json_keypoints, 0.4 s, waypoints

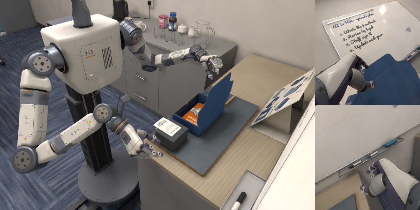R 551 -85 1057, 54 66 -53, 78 -63 0, 27, tips 15 18 124, 16 76 125, 6 43 74, -10 40 66, -21 39 59. L 469 407 1099, 74 -40 -54, -47 26 -84, 27, tips 15 -17 125, 15 -76 125, 6 -43 74, -10 -40 66, -22 -39 60. Camera 892 -464 1663, -52 57 -63, 73 68 1
{"right": {"points": [487.0, -164.5, 1120.7, 533.0, -70.6, 1057.3, 569.6, -100.2, 1057.3], "thumb": [15.1, 17.6, 124.1], "index": [15.5, 75.9, 125.0], "middle": [6.1, 43.5, 74.4], "ring": [-10.1, 39.8, 66.3], "little": [-21.0, 39.2, 59.4]}, "left": {"points": [380.2, 455.1, 1164.0, 457.9, 412.9, 1079.4, 480.4, 400.8, 1119.4], "thumb": [15.0, -17.3, 124.6], "index": [14.9, -76.3, 125.4], "middle": [6.5, -43.3, 74.4], "ring": [-9.8, -40.2, 66.5], "little": [-21.7, -39.1, 60.0]}}

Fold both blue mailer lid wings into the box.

{"right": {"points": [487.8, -164.8, 1120.3, 533.9, -71.0, 1056.8, 570.2, -100.4, 1056.9], "thumb": [15.1, 17.8, 124.5], "index": [15.5, 76.1, 125.0], "middle": [5.9, 43.6, 74.0], "ring": [-10.1, 39.8, 66.5], "little": [-21.3, 39.3, 59.9]}, "left": {"points": [419.2, 457.8, 1161.3, 504.8, 412.6, 1086.4, 523.7, 402.7, 1129.3], "thumb": [14.8, -16.9, 124.7], "index": [14.8, -76.5, 125.4], "middle": [6.5, -43.3, 74.6], "ring": [-9.9, -40.4, 66.1], "little": [-21.3, -38.6, 59.7]}}
